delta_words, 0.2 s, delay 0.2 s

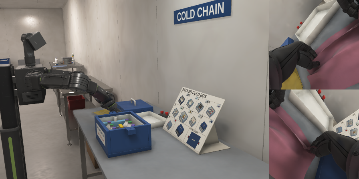R -121 529 1590, -9 98 -20, 96 14 26, 0, tips 13 37 102, 17 47 105, 3 47 105, -10 43 102, -23 45 92. L -162 547 1753, 0 100 0, -98 0 -21, 15, tips 13 -26 105, 18 -54 105, 3 -54 105, -11 -54 102, -23 -55 92. Base. Camera 563, -1 18 98, 100 4 0

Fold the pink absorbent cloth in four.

R open 1t500504498i500497499m500500499r500500500l500500500 L close 11t500494500i500506500m500506500r500506500l500506500 B500500500
